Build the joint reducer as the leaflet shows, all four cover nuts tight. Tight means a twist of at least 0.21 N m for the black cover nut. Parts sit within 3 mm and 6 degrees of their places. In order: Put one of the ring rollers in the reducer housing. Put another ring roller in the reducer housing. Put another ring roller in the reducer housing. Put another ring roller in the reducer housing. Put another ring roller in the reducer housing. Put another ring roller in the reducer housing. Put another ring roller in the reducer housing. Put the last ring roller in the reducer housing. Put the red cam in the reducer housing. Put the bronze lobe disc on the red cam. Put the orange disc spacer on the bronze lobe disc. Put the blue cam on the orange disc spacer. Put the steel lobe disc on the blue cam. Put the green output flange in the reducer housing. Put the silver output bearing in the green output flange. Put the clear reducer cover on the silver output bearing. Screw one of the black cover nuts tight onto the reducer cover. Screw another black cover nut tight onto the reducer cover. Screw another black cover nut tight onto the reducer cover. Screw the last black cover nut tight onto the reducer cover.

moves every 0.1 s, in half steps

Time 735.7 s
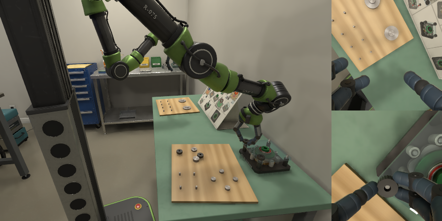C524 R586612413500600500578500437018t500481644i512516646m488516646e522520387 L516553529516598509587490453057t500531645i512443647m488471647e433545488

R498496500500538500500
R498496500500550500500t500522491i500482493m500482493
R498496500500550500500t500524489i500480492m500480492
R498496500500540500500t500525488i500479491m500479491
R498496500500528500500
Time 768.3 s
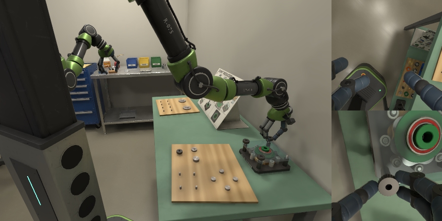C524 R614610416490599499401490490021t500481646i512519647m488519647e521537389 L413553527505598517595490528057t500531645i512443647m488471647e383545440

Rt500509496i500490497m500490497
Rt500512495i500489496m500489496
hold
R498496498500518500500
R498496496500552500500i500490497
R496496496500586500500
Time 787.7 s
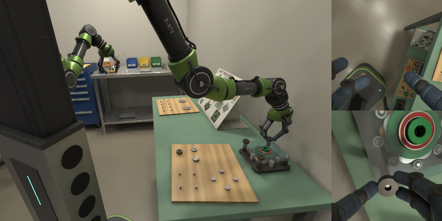C524 R614611416489599502401489513019t500481645i512517647m488518646e522537390 L413553527505598517595490528057t500531645i512443647m488471647e383545440

R496498496500624500500
R496496496498630500500
R496496496498632500500
R496496496498632500500
R496498498498634500500
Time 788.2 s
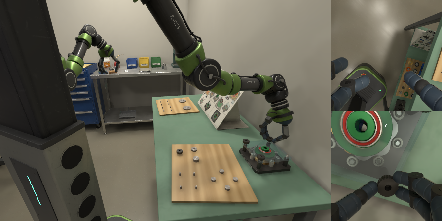C524 R614611416495599510451489587019t500481645i512517647m488517646e529532395 L413553527505598517595490528057t500531645i512443647m488471647e383545440

R496498498498634500500
R496496498498628502500
R496496498500620502500
R496496498500594502500
R496496498500556502500
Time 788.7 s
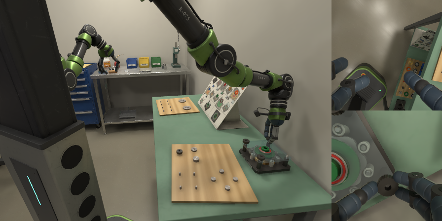C524 R613611416505599510536489593019t500481645i512517647m488517646e541522398 L413553527505598517595490528057t500531645i512443647m488471647e383545440

R498496498500526502500
hold
hold
hold
R498494498500484500500t500508498i500493498m500493498
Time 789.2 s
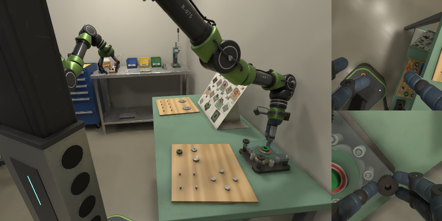C524 R613611416505599509547490588019t500481645i512517647m488517646e543520399 L413553527505598517595490528057t500531645i512443647m488471647e383545440

R498492498500466500500t500503499i500498499m500498499
R500490498502428500500t500499500i500501500m500501500
R500490498502392500500t500498500i500502500m500502500
R500492498502368500500t500497500i500502500m500504500
R498494500500358498500t500497500i500502500m500504500
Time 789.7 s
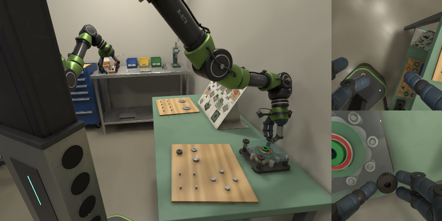C524 R614610416499599512494488599024t500478645i512520647m488519647e536527397 L413553527505598517595490528057t500531645i512443647m488471647e383545440

R500496500500356498500i500504500m500504500
R500498500498356498500i500503499
R500500500500356498500t500499500
R500502500500356496500
R500504500502364496500
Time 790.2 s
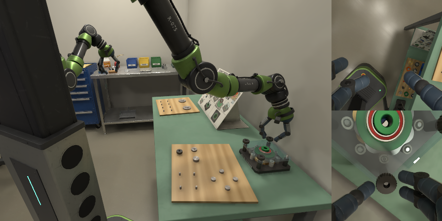C524 R614610416489599505411488544030t500476645i512523646m488523647e524535392 L413553527505598517595490528057t500531645i512443647m488471647e383545440

R500504500502380496500
R500502500502418496500
R500502498
hold
hold
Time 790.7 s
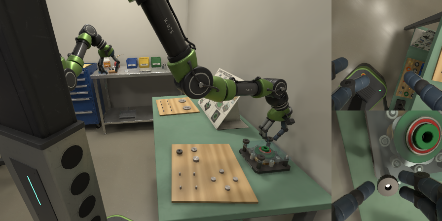C524 R614611416490599499401490491030t500476645i512523646m488523647e521537389 L413553527505598517595490528057t500531645i512443647m488471647e383545440

hold
hold
Rt500504500i500496500m500495500
hold
Rt500504500i500496500m500495500
Rt500504500i500496500m500495500
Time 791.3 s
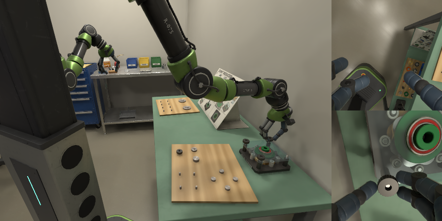C524 R614611416490599499401490490023t500480645i512520646m488520647e521537389 L413553527505598517595490528057t500531645i512443647m488471647e383545440

Rt500504500i500496500m500500499
Rt500499500i500499500
R498498498500518500500t500504498i500497499m500495498
R498498498500550500500t500508497i500494498m500491498
R496498498500584500500
R496498496500610500500
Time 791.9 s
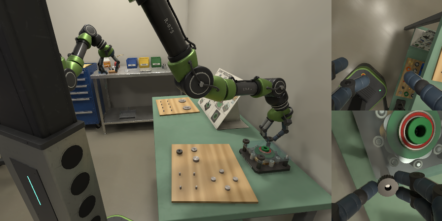C524 R614611416490599502401489513020t500481645i512518646m488518646e522537390 L413553527505598517595490528057t500531645i512443647m488471647e383545440

R496498496500624500500
R496498496498630500500t500509497i500495498
R496498496498632500500t500511497i500494498m500492498
R496498496498632500500t500511496i500493497m500491497
R496498496498634500500
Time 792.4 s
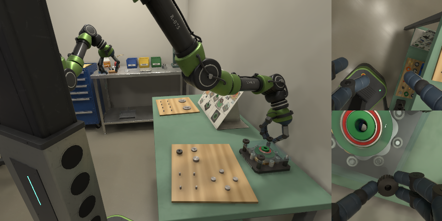C524 R614611416495599510451489587019t500481645i512517646m488517647e529531395 L413553527505598517595490528057t500531645i512443647m488471647e383545440

R496498498498634502500
R494496498498628502500
R494496498500620502500
R496496498500594502500
R496496498500556502500
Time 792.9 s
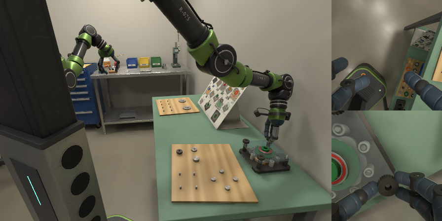C524 R613611415505599510536489593019t500482645i512518646m488517646e541522398 L413553527505598517595490528057t500531645i512443647m488471647e383545440

hold
hold
hold
hold
R498494498500486500500t500508497i500494498m500494498
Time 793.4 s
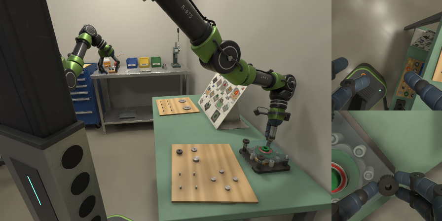C524 R613611416505599509546490588019t500482645i512518646m488517646e543520399 L413553527505598517595490528057t500531645i512443647m488471647e383545440

R498490498500468500500t500503499i500498499m500498499
R500490498500430500500t500499500i500501500m500501500
R500488500502394500500t500498500i500502500m500502500
R500490500502370500500t500497500i500503500m500503500
R498494500500360498500t500498500m500503500
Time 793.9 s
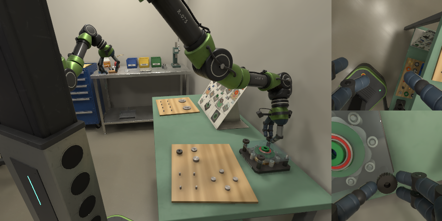C524 R614610416499599512495488599024t500479645i512520646m488520647e536527397 L413553527505598517595490528057t500531645i512443647m488471647e383545440

R500498498500356498500t500498500
R500500498500354498500
R500500498500354498500m500502500
R500502500500356496500t500499500i500501500m500502500
R500504500500366496500
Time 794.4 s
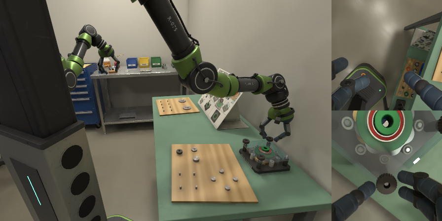C524 R614610416489599505411488544029t500477645i512522646m488523647e524535392 L413553527505598517595490528057t500531645i512443647m488471647e383545440

R500504500502380496500
R500502500502418496500
Rt500499500
hold
hold
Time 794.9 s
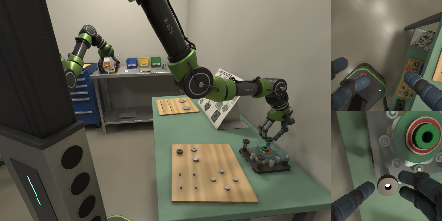C524 R614611416490599499401490491030t500475645i512523646m488523647e521537389 L413553527505598517595490528057t500531645i512443647m488471647e383545440

hold
R498498498
Rt500504500i500496500m500495500
hold
Ri500496500m500495500
Rt500504501i500496501m500495500
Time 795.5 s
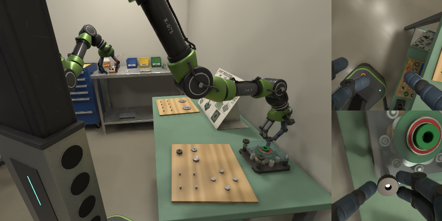C524 R614611416490599499401490491024t500479645i512520646m488520647e521537389 L413553527505598517595490528057t500531645i512443647m488471647e383545440

Ri500496501m500499500
Rt500499500i500499500m500499500
Rt500504498i500497498m500495498
Rt500508496i500494497m500492497
Rt500508497
hold
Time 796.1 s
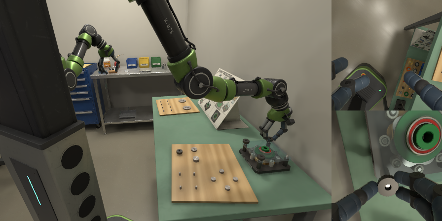C524 R614611416490599499401490491020t500481645i512518646m488518646e521537389 L413553527505598517595490528057t500531645i512443647m488471647e383545440

R498498498500518500500
R498498496500550500500i500494498
R498498496500584500500
R498498496500610500500
R496498496498624500500
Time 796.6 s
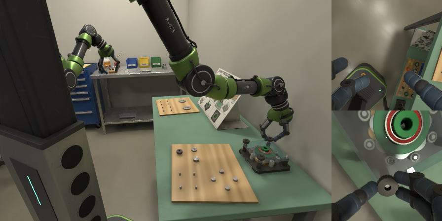C524 R614611416490599505408489538020t500481645i512517646m488518646e523536391 L413553527505598517595490528057t500531645i512443647m488471647e383545440

R496498496498630500500t500508498m500493498
R496498496498632500500t500509497i500494498m500492498
R496498496498632500500t500510497i500493498m500491498
R496498496498632500500t500511496m500491497
R496496496498632500500i500492498
